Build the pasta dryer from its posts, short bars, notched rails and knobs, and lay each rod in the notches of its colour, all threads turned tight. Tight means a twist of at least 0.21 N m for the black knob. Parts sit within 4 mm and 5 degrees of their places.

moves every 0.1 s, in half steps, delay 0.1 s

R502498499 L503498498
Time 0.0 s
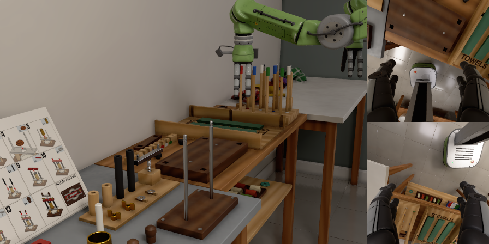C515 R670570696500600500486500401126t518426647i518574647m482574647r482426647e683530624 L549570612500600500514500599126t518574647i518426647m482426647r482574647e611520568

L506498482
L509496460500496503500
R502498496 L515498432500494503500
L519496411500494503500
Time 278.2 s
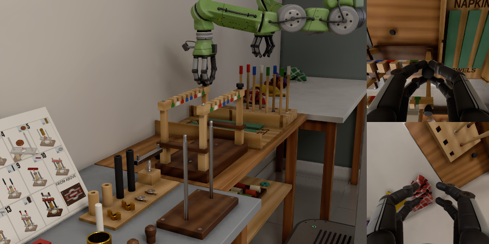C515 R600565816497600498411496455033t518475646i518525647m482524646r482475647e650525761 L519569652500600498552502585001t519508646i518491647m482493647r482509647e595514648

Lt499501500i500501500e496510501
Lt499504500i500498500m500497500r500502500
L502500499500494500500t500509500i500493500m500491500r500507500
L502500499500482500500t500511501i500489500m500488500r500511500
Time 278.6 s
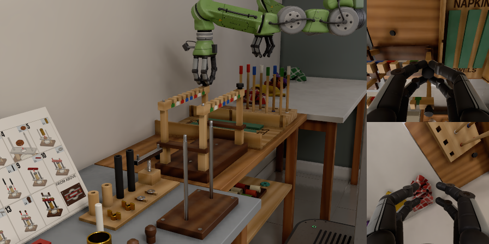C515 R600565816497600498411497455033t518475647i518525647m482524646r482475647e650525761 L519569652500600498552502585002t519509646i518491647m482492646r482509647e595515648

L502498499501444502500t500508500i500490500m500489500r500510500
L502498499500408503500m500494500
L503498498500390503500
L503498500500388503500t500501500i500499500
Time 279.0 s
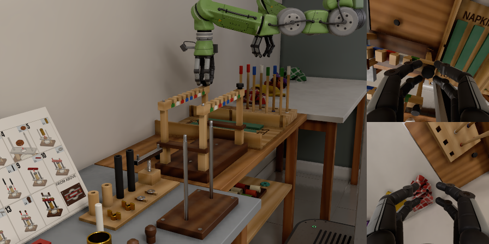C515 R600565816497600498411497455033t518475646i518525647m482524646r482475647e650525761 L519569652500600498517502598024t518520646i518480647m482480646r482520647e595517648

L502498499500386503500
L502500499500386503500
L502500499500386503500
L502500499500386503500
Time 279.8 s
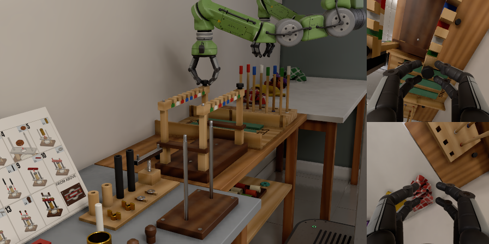C515 R600565816497600498411496455033t518475647i518525647m482524646r482475647e650525761 L519569652500600497400500509025t518520646i518479647m482480646r482521647e593526648

L502500499501386502500
L502500499501386502500e497502500
L502500499500388503500e498498501
L502498499500388503500e498496501
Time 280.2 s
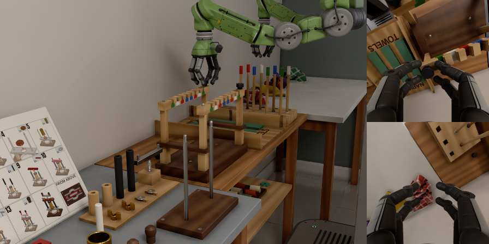C515 R600565816497600498411496455033t518475647i518525647m482524646r482475647e650525761 L519569652501600498427499432025t518520646i518479647m482480646r482521647e592529648

L503498498500386503500e498500501
L502498499500386503500e497500500
L502498499500386503500
L502498499500388503500e496502501
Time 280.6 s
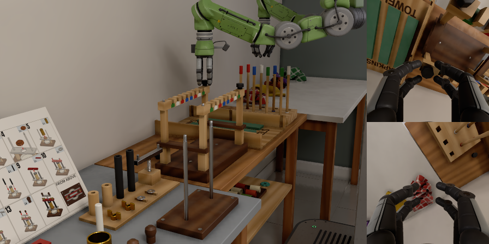C515 R600565816497600498411496455033t518475646i518525647m482524646r482475647e650525761 L519569652500600498500498400025t518520646i518479647m482480646r482521647e593528648

L502500499500388503500e497498502
L503500500500388503500e498496501
L503500500500386503500e498500501
L503498500500386503500t500498500i500503500m500502500r500497500e498500501
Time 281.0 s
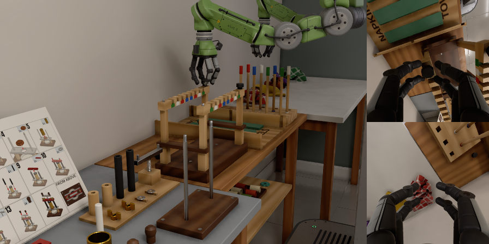C515 R600565816497600498411497455033t518475647i518525647m482524646r482475647e650525761 L519569652500600497573498432025t518520646i518479647m482480646r482521647e592529648

L503498498501386504500i500505499m500504499r500495499e498500501
L502498499501386504500t500492498i500513496m500513496r500487496e497502500
L502498499500386503500t500496500i500503500m500503500r500497500
L502498499500394503500t500495498i500507498m500507498r500493498
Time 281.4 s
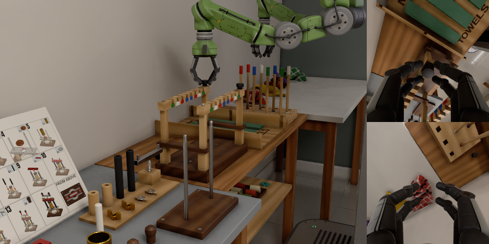C515 R600565816497600498411496455033t518475646i518525647m482524646r482475647e650525761 L519569652500600497600500509016t518517646i518485645m482485645r482515645e593529648

L502500499501434502500t500501501i500498502m500497502r500502502
Lt500498501i500502501m500501501r500498501
L504498499500500500500i500501502m500501502r500499502
L504498499500512500500t500496501i500503501m500503501r500497501
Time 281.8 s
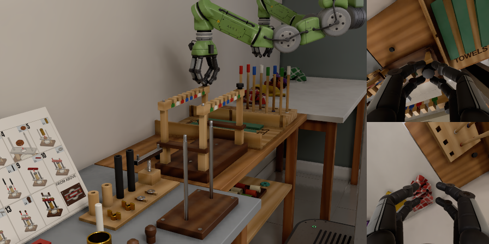C515 R600565816497600498411497455033t518475646i518525647m482524646r482475647e650525761 L519569652501600498583501556011t518514646i518488646m482487646r482512646e591531648

L503498498500550500500t500496499i500507498m500506498r500493498
L502500499500590497500t500486494i500521490m500520491r500480490
L502500499500610497500t500491496i500513494m500512495r500487494
L502498499500614497500r500490496
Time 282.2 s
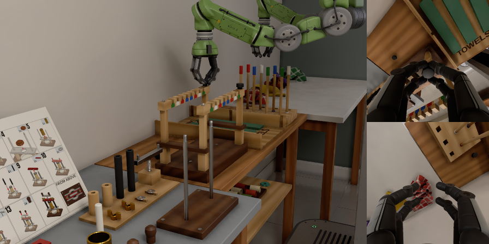C515 R600565816497600498411496455033t518475646i518525647m482524646r482475647e650525761 L519569652501600498597500524000t519508645i518494645m482493645r482507645e592530648

L502498499500616497500t500496499i500507497m500506498r500492497
L502498499500614497500t500497499i500506497m500505498r500493497
L503498500502614499500i500505498m500504498r500494498
L503498500502614499500t499498499i500503498m500503499r500496498
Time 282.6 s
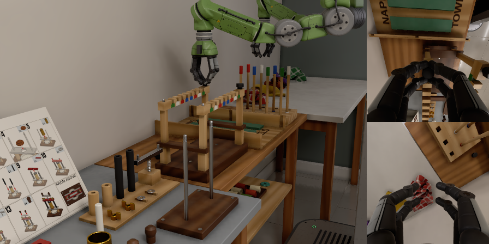C515 R600565816497600498411497455033t518475646i518525647m482524646r482475647e650525761 L519569652501600497583498444000t519507645i518494645m482494645r482507645e593526648

L502498499500614497500t499499500i500502499m500501500r500497499
L503498498500614497500t499500500i500501499r500498499
L503500498500614497500i500501500m500501500r500499500
L502500499500614497500t500501500i500501500m500499500
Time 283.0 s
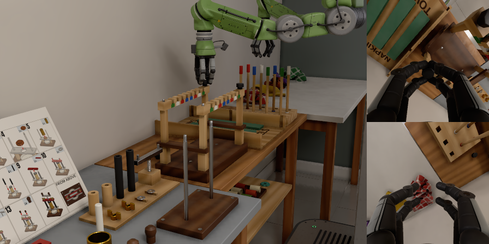C515 R600565816497600498411497455033t518475647i518525647m482524646r482475647e650525761 L519569652501600498515498401000t519507646i518493645m482493645r482507646e594522648

L502500499500614497500r500499500e498496501
L502500499500616497500i500501500r500499500e498504501
L502500499500614497500e498504501
L502500499500614497500i500502499m500501500r500498499e500502500
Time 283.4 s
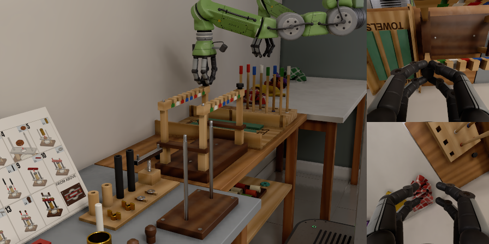C515 R600565816497600498411496455033t518475647i518525647m482524646r482475647e650525761 L519569652501600498436499423000t519508646i518492646m482493645r482508646e594521648

L502500499502614499500t500499500i500503499e500502500
L502500499502614499500e500500500
L503500498500614497500e498500501
L503500498499614498500e498502501
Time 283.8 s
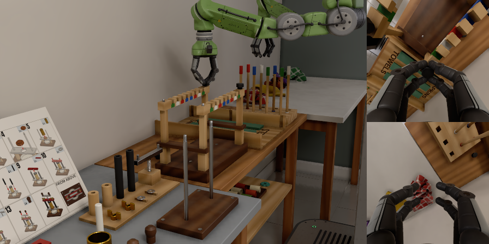C515 R600565816497600498411496455033t518475647i518525647m482524646r482475647e650525761 L519569652500600498400500495000t519508646i518492646m482493645r482508646e594521648

L502500499499616498500t499500500i500502499m500500501r500499499
L502500499500616497500m500499501r500499500
L502500499500614497500t500501500i500501499
L502500499500614497500r500499500
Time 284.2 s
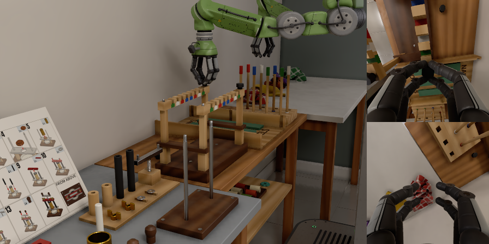C515 R600565816497600498411496455033t518475646i518525647m482524646r482475647e650525761 L519569652501600497429502570000t519508646i518492646m482493646r482508646e595519648

L502500499500614497500m500499500
L502498499502614499500i500501500
L502498499502614499500t499499500i500503499m500501499r500498499
L502500499500606497500i500505499m500502499r500495499
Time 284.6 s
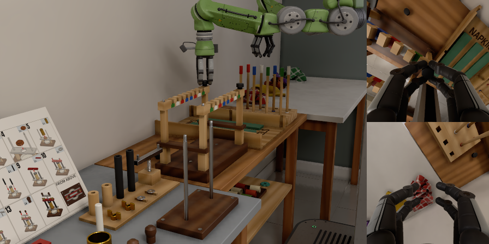C515 R600565816497600498411496455033t518475646i518525647m482524646r482475647e650525761 L519569652500600497504503600002t519508646i518491646m482493646r482509646e595515648

L502500499500568497500t500498499i500506498r500495498
L502498499500526500500t500499500i500505499
Li500502499m500501500r500498499
L502500499500500500500t499500500i500501499r500499499
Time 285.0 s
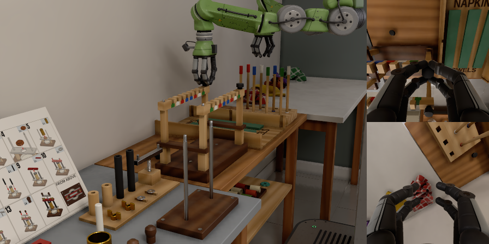C515 R600565816497600498411496455033t518475646i518525647m482524646r482475647e650525761 L519569652500600498553502585000t519508646i518492646m482493646r482508646e595514648

Lm500500501
Li500501500r500499500
Le496542501
Lm500499500e496542501
Li500501500r500499500
hold
Lt500501501i500499500m500498500r500501500e498508501
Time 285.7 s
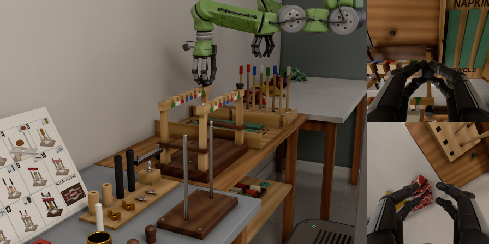C515 R600565816497600498411496455033t518475647i518525647m482524646r482475647e650525761 L519569652500600498553502585001t518508646i518492647m482492646r482508647e595514648

Lt500506501i500495500m500494500r500505500
L503498498500496500500t500510501i500490500m500489501r500510500
L502498499500490500500t500510500i500489500m500489500r500511500
L502498499501464502500
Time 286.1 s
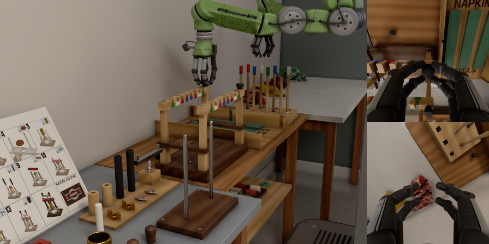C515 R600565816497600498411497455033t518475646i518525647m482524646r482475647e650525761 L519569652501600498551502586015t518516647i518485647m482485647r482514646e595515648

L503500500500426503500t500503500m500496500
L504500499500398503500
L502498499500388503500
L502498499500386503500
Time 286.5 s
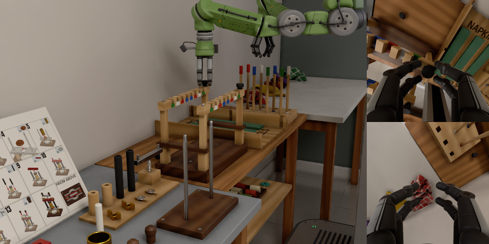C515 R600565816497600498411496455033t518475646i518525647m482524646r482475647e650525761 L519570652500600498497502600025t518520647i518480647m482480646r482520646e595518648

L502498499500386503500
L502500499500388503500
L502500499500388503500
L503500500500386503500
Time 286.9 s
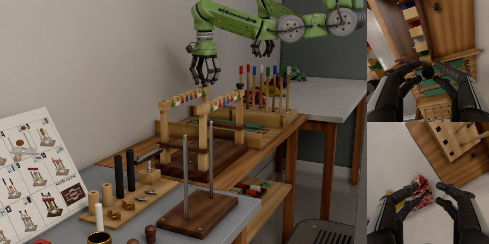C515 R600565816497600498411497455033t518475647i518525647m482524646r482475647e650525761 L519570652500600497424502565025t518520647i518480647m482480646r482520646e594523648

L503498500500386503500
L502498499501386502500
L502498499501388502500
L502498499500388503500e497506500
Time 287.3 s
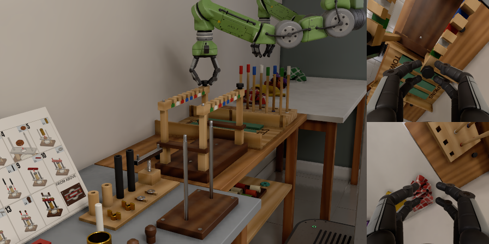C515 R600565816497600498411496455033t518475646i518525647m482524646r482475647e650525761 L519569652500600498401500488025t518520647i518480647m482480646r482520646e593527648

L503500500500388503500
L503500500500386503500e497502502
L502500499500386503500e497498502
L502498499500386503500e496496501
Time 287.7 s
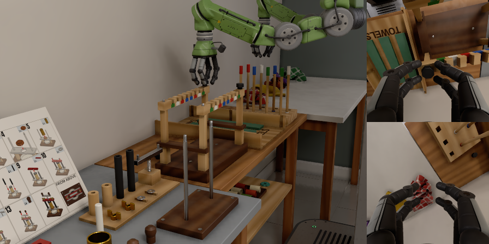C515 R600565816497600498411496455033t518475646i518525647m482524646r482475647e650525761 L519569652500600498442498419025t518520647i518480647m482480646r482520646e593529648

L503500498500386503500e496502501
L502498499500388503500e496502501
L502498499501388502500e496500501
L503498500501386502500e497500500
